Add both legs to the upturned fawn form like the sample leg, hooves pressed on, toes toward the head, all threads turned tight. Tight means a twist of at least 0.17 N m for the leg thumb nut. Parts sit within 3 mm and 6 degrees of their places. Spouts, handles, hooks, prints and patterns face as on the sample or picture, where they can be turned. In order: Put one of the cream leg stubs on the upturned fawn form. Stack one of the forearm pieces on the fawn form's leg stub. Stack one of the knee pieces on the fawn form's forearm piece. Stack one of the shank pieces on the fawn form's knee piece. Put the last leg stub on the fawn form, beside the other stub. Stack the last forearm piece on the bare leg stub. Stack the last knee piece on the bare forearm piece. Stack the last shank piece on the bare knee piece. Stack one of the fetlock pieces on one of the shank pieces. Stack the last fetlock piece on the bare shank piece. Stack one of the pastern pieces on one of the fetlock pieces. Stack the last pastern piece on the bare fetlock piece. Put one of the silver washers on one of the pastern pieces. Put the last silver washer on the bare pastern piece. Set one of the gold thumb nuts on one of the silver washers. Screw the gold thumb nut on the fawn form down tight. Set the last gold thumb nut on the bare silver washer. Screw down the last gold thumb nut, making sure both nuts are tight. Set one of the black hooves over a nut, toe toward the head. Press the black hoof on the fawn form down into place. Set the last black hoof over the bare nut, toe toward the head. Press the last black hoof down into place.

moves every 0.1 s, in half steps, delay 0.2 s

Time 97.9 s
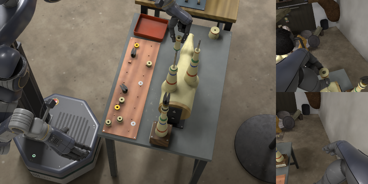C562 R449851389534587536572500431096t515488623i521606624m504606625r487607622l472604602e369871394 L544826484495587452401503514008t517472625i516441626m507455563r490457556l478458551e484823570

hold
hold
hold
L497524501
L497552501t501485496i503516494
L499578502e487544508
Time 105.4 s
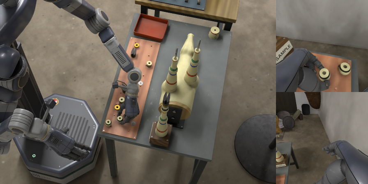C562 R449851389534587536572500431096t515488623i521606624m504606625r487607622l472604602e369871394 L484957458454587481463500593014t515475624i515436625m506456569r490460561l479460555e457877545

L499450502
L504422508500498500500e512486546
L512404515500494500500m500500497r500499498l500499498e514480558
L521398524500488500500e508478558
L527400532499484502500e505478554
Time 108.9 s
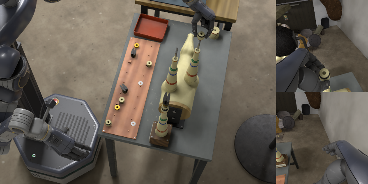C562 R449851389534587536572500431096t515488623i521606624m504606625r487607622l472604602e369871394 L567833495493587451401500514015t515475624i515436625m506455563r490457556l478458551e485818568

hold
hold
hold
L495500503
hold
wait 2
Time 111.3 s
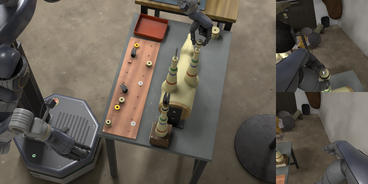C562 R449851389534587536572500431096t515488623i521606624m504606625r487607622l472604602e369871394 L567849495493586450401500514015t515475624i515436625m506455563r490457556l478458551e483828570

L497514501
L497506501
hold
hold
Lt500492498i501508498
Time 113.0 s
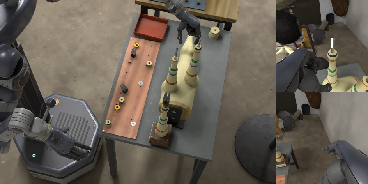C562 R449851390534587536572500431096t515488623i521606624m504606625r487607622l472604602e369871394 L553863504497587451400499505032t515485624i515421626m506457573r490459562l479461557e471838584

L412554468504488501500r500500501
L413554471504486501500r500500501
L413554469504486501500e480544489
L414554467504486501500e483544482
L415556465504484501500e484548473
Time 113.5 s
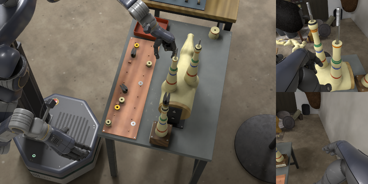C562 R449851389534587536572500431096t515488623i521606624m504606625r487607622l472604602e369871394 L531877496502589454400499493031t515485624i515421626m506457574r490460566l478461559e464848585

L415556463504484501500
L417558464506486502500
L420560462506486502500
L420560460504484501500e488546449
L422560461504484499500
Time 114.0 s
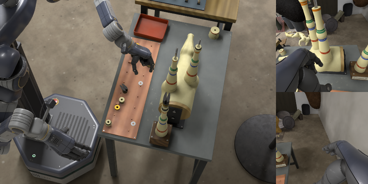C562 R449851389534587536572500431096t515488623i521606624m504606625r487607622l472604602e369871394 L506894485508591459403498477031t515485624i515421626m506457574r490460566l478461559e458865574

L425562460506484500500
L426564458506484502500
L426564456504484501500e472542432
L427564454504482501500e467538430
L431566455504482501500e459534429
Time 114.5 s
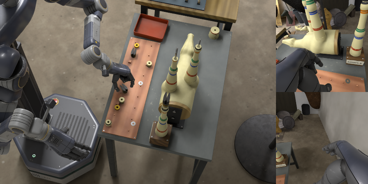C562 R449851389534587536572500431096t515488623i521606624m504606625r487607622l472604602e369871394 L486911474513593464407499463031t515485624i515421626m506457574r490460566l478461559e452877557

L436574459504486501500e459528435
L445580462504488501500e467520440
L462580468502490501500e482510447
L475578475500494500500e496504456
L487568481500498500500
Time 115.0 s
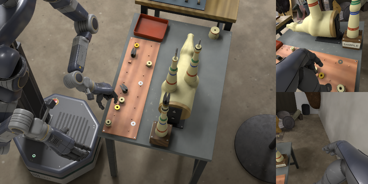C562 R449851389534587536572500431096t515488623i521606624m504606625r487607622l472604602e369871394 L469932462517594470414500449031t515485624i515421626m506457574r490460566l478461559e443884540

L498552489
L500534494
L501520496
L500508500
hold
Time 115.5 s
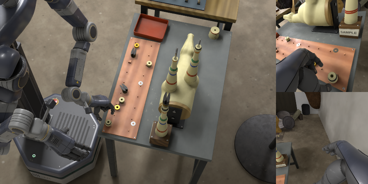C562 R449851389534587536572500431096t515488623i521606624m504606625r487607622l472604602e369871393 L467947458518594471415501448031t515485624i515421626m506457574r490460566l478461559e443884534

hold
hold
L503514497500498500500t500495500i500505500
L508528490
L508534488t500495500i500506500
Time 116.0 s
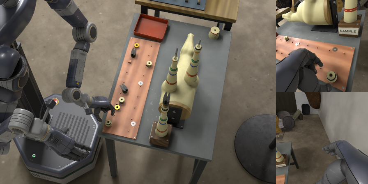C562 R449851389534587536572500431096t515488623i521606624m504606625r487607622l472604602e369871394 L468949457518594471415500447030t515484625i515422626m506457574r490460566l478461559e443884533

L506534489t500495500i500506500
L505524491i500506500
L504514495t500496500i500506500
Lt500496500i500507500
L497500501t499495500i500507500
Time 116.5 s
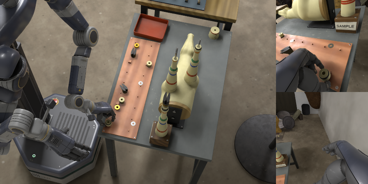C562 R449851389534587536572500431096t515488623i521606624m504606625r487607622l472604602e369871394 L470957454518594471415500447018t515477625i515431626m506457574r490460566l478461559e445883527

Lt499499499i500503499
Lt500493498i501507497m500500499r500500499
L499500502t501487497i502512496m500500497r500500497l501499498
Lt501484496i502514496
Lm500500497r500500497l501499497
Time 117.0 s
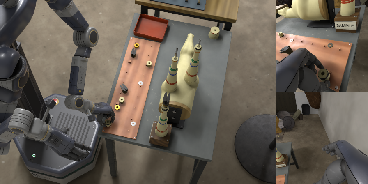C562 R449851389534587536572500431096t515488623i521606624m504606625r487607622l472604602e369871394 L470957454518594471415500447015t515476624i515435625m506457573r490460565l479461559e445883527

Lm500500497r500500497
Lt501486497m500500497r500500497l500500498
Lm500500497r500500497l500500498
hold
Lm500500497r500499497l500499498
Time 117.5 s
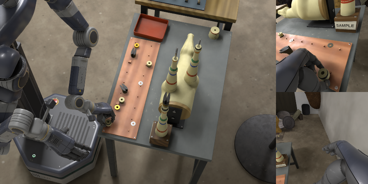C562 R449851389534587536572500431096t515488623i521606624m504606625r487607622l472604602e369871394 L470957454518594471415500447014t515475624i515435625m507457568r490460560l479460554e445883527

L499486502
L499462502m500500497l500499498e507498511
L503436505500502500500m500499498r499499498l500499498e509498522
L510412508500504500500e511498531
L523402512500506500500e513498536
L537400517500510500500m500499499r500498499e516496539
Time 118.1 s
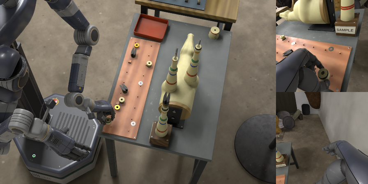C562 R449851389534587536572500431096t515488623i521606624m504606625r487607622l472604602e369871394 L470949454518594471415500448015t515475624i515435625m507456564r490459557l478459552e446882530

L546404520500514500500e520492541
L550406521500516500500e525488538
L550408521500516500500e531484534
L549408523501514498500e535478529
L550406521499514497500e538474525
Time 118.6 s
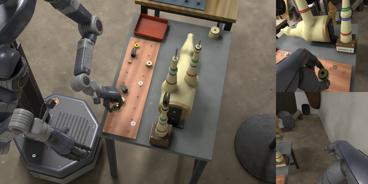C562 R449851389534587536572500431096t515488623i521606624m504606625r487607622l472604602e369871394 L482920459514594469409500458015t515475624i515435625m507455563r490457556l478458551e452880542

L550406521498514499500e541472522
L549408523500514500500e542470519
L550408521500516500500e543466517
L550408521500516500500e544462515
L551406524500514500500e542458514
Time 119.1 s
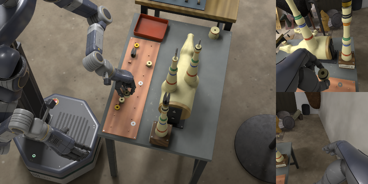C562 R449851389534587536572500431096t515488623i521606624m504606625r487607622l472604602e369871394 L495894464510594467404500471015t515475624i515435625m507455563r490457556l478458551e463872548

L549406523500514500500e542454512
L550408521500516500500e542452512
L550408521500516500500e540450512
L550406521498514499500e539446511
L549406523498514499500e535444508
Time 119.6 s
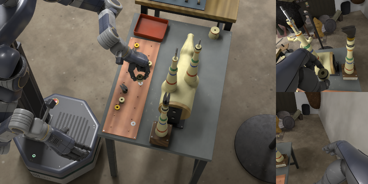C562 R449851389534587536572500431096t515488623i521606624m504606625r487607622l472604602e369871394 L510869470505594467401500486015t515475624i515435625m507455563r490457556l478458551e475859551

L549408523501514498500e533442507
L551408524501514498500e532440506
L553410524498516499500e527440507
L559424526498516499500
L566444529500514500500
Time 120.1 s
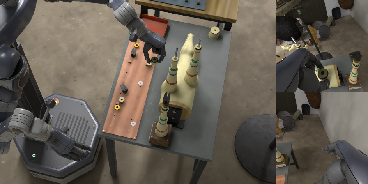C562 R449851389534587536572500431096t515488623i521606624m504606625r487607622l472604602e369871394 L524843476500594466400500500015t515475624i515435625m507455563r490457556l478458551e484843554

L564466528500512500500
L557484526498510499500
L542496519499508497500
L525502513
L512502508500502500500
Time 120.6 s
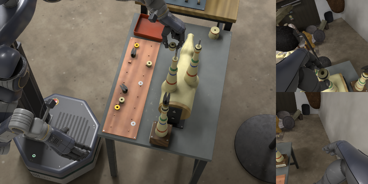C562 R449851389534587536572500431096t515488623i521606624m504606625r487607622l472604602e369871394 L541833482495594466401500512015t515475624i515435625m507455563r490457556l478458551e486836555

hold
hold
L497498501
hold
L497500501501500498500
L497506501
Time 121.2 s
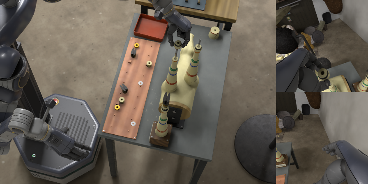C562 R449851389534587536572500431096t515488623i521606624m504606625r487607622l472604602e369871394 L543833483495594466401500514015t515475624i515435625m507455563r490457556l478458551e486835555

L497508501
L497510503
L497510503
L497508501
L497506501
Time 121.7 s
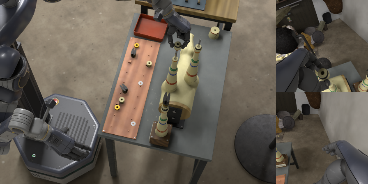C562 R449851389534587536572500431096t515488623i521606624m504606625r487607622l472604602e369871394 L543836483496594467401501514015t515475624i515435625m507455563r490457556l478458551e486837556

hold
hold
hold
L497518501
L497540501e488524511
L497556501
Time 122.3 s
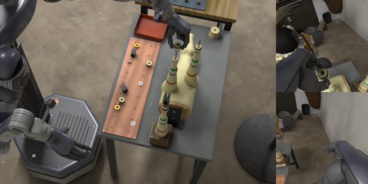C562 R449851389534587536572500431096t515488623i521606624m504606625r487607622l472604602e369871394 L543837483496594467401501514015t515475624i515435625m507455563r490457556l478458551e485839556

L499560504
L499554504
L497542501
L497528501501500498500
L497514501
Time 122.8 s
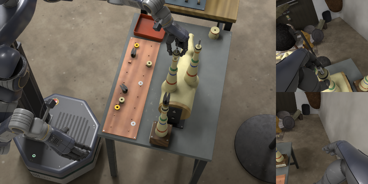C562 R449851389534587536572500431096t515488623i521606624m504606625r487607622l472604602e369871394 L543852483496594467401500514015t515475624i515435625m507455563r490457556l478458551e480848558

L497506501
hold
hold
L499500504t500493498i501507498
Lt499500500i500501500
L498500506t500502500i500498500
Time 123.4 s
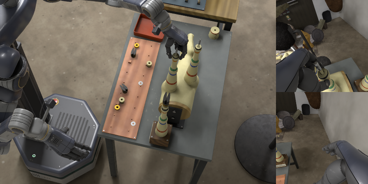C562 R449851389534587536572500431096t515488623i521606624m504606625r487607622l472604602e369871394 L543855483496594467401501514015t516475624i515435625m507455563r490457556l478458551e480850558

L499498510t500503500i500497500
L501496528t500503500i500496500
L498498544498502499500t500507500i500492500m500501503r500501502l500501501
L472520545497514501500t500505500i500493500m500501506r500504503l500501504e468526538
L443546538497524503500r500501505l500501503e450544542
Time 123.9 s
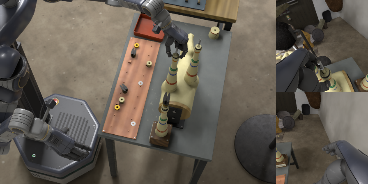C562 R449851389534587536572500431096t515488623i521606624m504606625r487607622l472604602e369871394 L544855487496594467401501514021t515479624i515430625m507455563r490457556l478458551e478851561

L425560521494530504500i500498500m500500506r500501503l501501505
L418566506494532504500m499500505r500499505l500500503
L418570498496534505500m499501505r500501505l500500503
L423574497496534505500r500501505l500500502
L429580497494534504500r500500502
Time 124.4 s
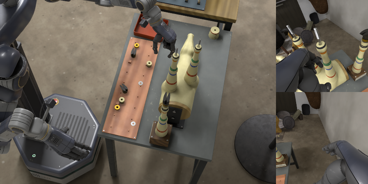C562 R449851390534587536572500431096t515488623i521606624m504606625r487607622l472604602e369871394 L528867494487593465406500535028t515483624i515424625m507456571r490459561l478460556e465863568

L434586497494532504500r500500501e434544497
L439590494496532505500l501500501
L446592492496532505500
L455596491494532504500
L461600491495530503500l500501501
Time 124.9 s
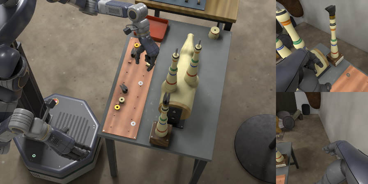C562 R449851389534587536572500431096t515488623i521606624m504606625r487607622l472604602e369871394 L507892492471590468424498565028t515483624i515424625m506457574r490460566l479460559e443878566

L465602492497530503500
L465602490497528503500e491508490
L468602489497526503500
L471602492497522501500
L473596491497514501500
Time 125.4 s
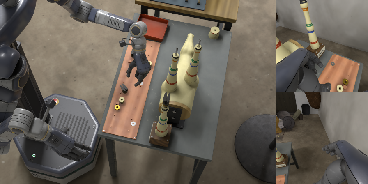C562 R449851389534587536572500431096t515488623i521606624m504606625r487607622l472604602e369871394 L497921489459587474445499583028t515483624i515424625m506457574r490460566l479461560e438882562

L475588492498508499500
L481572494498506499500
L487556496
L492538499
L494522500501500498500
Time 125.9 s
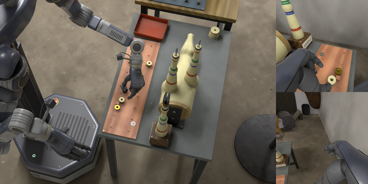C562 R449851389534587536572500431096t515488623i521606624m504606625r487607622l472604602e369871394 L490944487455586477455500589028t515483624i515424625m506457574r490460566l479461560e438884557

hold
hold
L499500502
hold
L500500500t500496500i500504500
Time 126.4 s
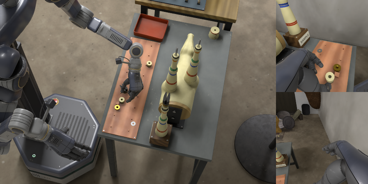C562 R449851389534587536572500431096t515488623i521606624m504606625r487607622l472604602e369871394 L489949486456587477455500589028t515483624i515424625m506457574r490460566l479461560e437884556

L494510498t500495500i500505500
L489524496i500505500e504498499
L485530495t500496500i500505500
L487528496500500500500t500497500i500505500
L487522496t500497500i500505500
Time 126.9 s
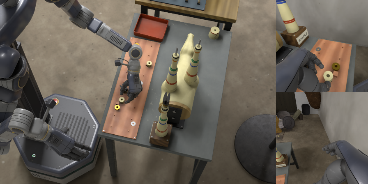C562 R449851389534587536572500431096t515488623i521606624m504606625r487607622l472604602e369871394 L488953485456587477455500589020t515478624i515429625m506457574r490460566l479461560e438884556

L492514497t500496500i500505500
Li500505500
Lt499496500i500505500
Lt499496500i500506500
Lt499500500i500502500
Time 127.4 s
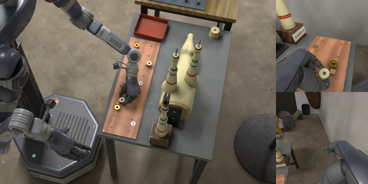C562 R449851389534587536572500431096t515488623i521606624m504606625r487607622l472604602e369871394 L486957485455587477455500589013t515474624i515435626m506457574r490460566l479461560e438884555

Lt501495499i501507498m500499499r500500499l500500499
Lt502489497i502511496m501500497r500500497l501500497
Lt502485496i502514495
Lm500500497r500500497l501499497
Lt501485496i502514496m500500497r500500497l501500497
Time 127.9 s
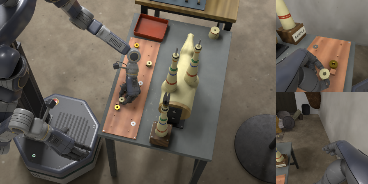C562 R449851389534587536572500431096t515488623i521606624m504606625r487607622l472604602e369871394 L486957485455587477455500589011t516473624i516438625m507457572r490460564l479461557e438884555

Lm500500497
L499496502m500500497r500500497l500500498
L499474502
L499448502m500500497r500499497l500500498
L507420504500496500500
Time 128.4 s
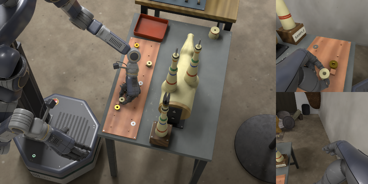C562 R449851389534587536572500431096t515488623i521606624m504606625r487607622l472604602e369871394 L486956485455587477455500589010t515472624i516438626m507456568r490460560l479461554e438884555

L519402506500492500500m500500497l500499498
L536400512500488500500r499499498e507492522
L547404516499484502500
L553408518499482502500m500499499r499499499l500499499
L557408519500480500500
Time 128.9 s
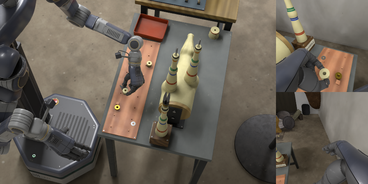C562 R449851389534587536572500431096t515488623i521606624m504606625r487607622l472604602e369871394 L494930487458587473447500585010t515472624i516438626m507456564r490459557l479460552e436883559

L555408519500480500500
L555408519500480500500t502485496m500499499r500498499l500499500e542476525
L555410519498480499500e546472526
L556410517498480499500
L556408517500480500500
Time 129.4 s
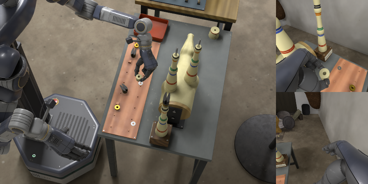C562 R449851389534587536572500431096t515488623i521606624m504606625r487607622l472604602e369871394 L510905491464587466431500573011t515472624i516438626m507455563r490457556l478458551e446878566

L555408519500480500500
L555408519500480500500
L555408519500480500500
L555410519498480499500e551450513
L556410517498480499500e549446512
